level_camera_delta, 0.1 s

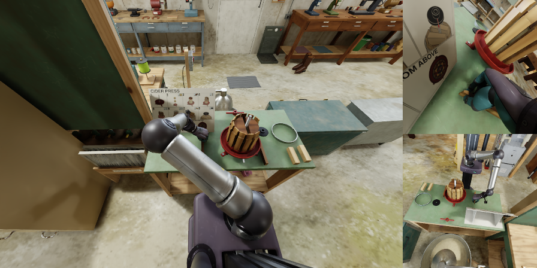R 7 747 505, 0 100 0, 100 0 0, 0, tips 15 35 124, 16 55 125, 7 43 72, -10 40 63, -21 39 57. Base. Camera 772, 0 81 59, 100 0 0

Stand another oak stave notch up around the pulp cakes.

R500484499t501509498i502491496m500500497r500500497l501500498 B500500500
